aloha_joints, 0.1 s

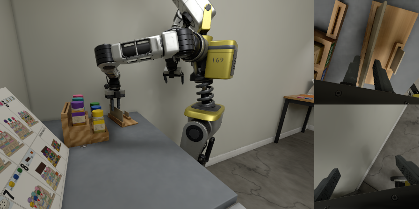R joints 142 -7 -132 135 -60 67 0, 255 -164 253, 12 -64 -76, -98 -19 0, 110. L joints 76 37 -97 85 80 -74 32, 482 185 85, 0 0 -100, -32 -95 0, 26. Torso joints 487. Base. Camera -195 779 344, 51 -82 -25, -84 -54 4
[1.324, 0.646, -1.692, 1.488, 1.394, -1.286, 0.552, 0.24, 2.485, -0.129, -2.302, 2.350, -1.045, 1.167, 0.002, 1.00, 0.487, 0.000, 0.000, 0.000]

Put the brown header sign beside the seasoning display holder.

[1.316, 0.644, -1.693, 1.484, 1.388, -1.278, 0.552, 0.24, 2.485, -0.129, -2.303, 2.349, -1.045, 1.167, 0.002, 1.00, 0.488, 0.000, 0.000, 0.000]
